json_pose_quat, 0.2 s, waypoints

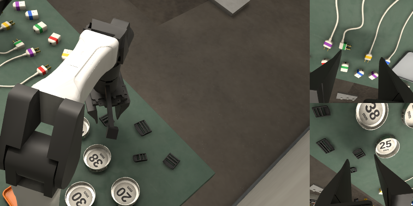R 388 -177 951, 5 11 -99, -84 55 1, 49. L 396 296 981, 1 2 -100, -3 100 2, 75. Camera 80 -445 1607, 53 26 -81, 61 -78 15
{"right": {"position": [0.388, -0.177, 0.951], "rotation": [0.050, -0.475, 0.878, 0.034], "gripper": 0.049}, "left": {"position": [0.396, 0.296, 0.981], "rotation": [0.006, -0.013, 1.000, 0.011], "gripper": 0.075}}

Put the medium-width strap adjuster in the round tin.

{"right": {"position": [0.399, -0.166, 0.938], "rotation": [0.059, -0.533, 0.843, 0.038]}, "left": {"position": [0.396, 0.295, 0.981]}}
